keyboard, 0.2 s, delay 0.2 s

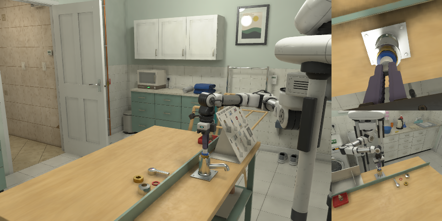R 190 438 1216, 0 100 0, 49 1 87, 8. Base. Camera 1407, 0 21 98, 100 0 0

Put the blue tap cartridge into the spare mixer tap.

> f1 x8
